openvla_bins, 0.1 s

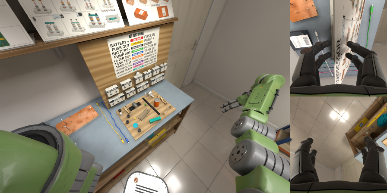R 611 99 685, 0 67 74, -97 -17 15, 126, tips 18 -74 147, 18 74 147, -18 74 147, -18 -74 147. L -661 293 502, 0 67 74, 52 63 -57, 41, tips 18 28 147, 18 -28 147, -18 -29 147, -18 28 147. Base. Camera 818, 0 -67 -74

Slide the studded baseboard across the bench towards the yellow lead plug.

128 128 128 128 128 128 255 128 128 128 128 128 128 128 128 128 128 128 128 128 128 128 128 128 128 64 128 127 128 128 129 128 128 129 128 128 127 128 128 128 128
